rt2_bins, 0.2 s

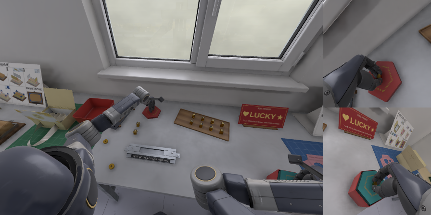R 438 -364 107, 2 -3 -100, 87 -49 3, 6, tips 15 36 124, 24 57 125, 7 57 126, -11 42 58, -22 41 52. L 649 344 29, 0 0 -100, -97 -23 0, 6, tips 15 -35 124, 24 -56 126, 6 -55 126, -10 -42 57, -22 -41 53. Base. Camera 111 34 606, 68 30 -67, 40 -92 0

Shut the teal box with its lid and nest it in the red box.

0 128 128 116 128 128 128 255 128 128 128 128 128 128 128 128 128 128 128 128 128 128 128 128 128 128 128 128 128 255 128 128 128 128 128 128 128 128 128 128 128 128 128 128 128 128 128 128
